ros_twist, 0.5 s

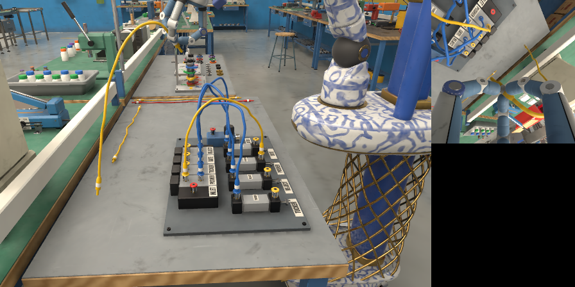R 594 239 1198, 35 2 -94, 90 26 34, 10, tips 0 -14 132, 11 6 132, -11 7 132. Base. Camera 543 983 1309, -5 -89 -45, -100 6 -1

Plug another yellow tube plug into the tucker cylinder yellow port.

twist: {linear: {x: -0.032, y: 0.159, z: -0.022}, angular: {x: 0.12, y: -0.10, z: -0.13}}
gripper: {position: 0.000}
thumb: {thumb_x: 0.000, thumb_y: 0.000, thumb_z: 0.000}
index: {index_x: 0.000, index_y: 0.000, index_z: 0.000}
middle: {middle_x: 0.000, middle_y: 0.000, middle_z: 0.000}
cmd_vel: {linear: {x: 0.000, y: 0.000}, angular: {z: 0.000}}
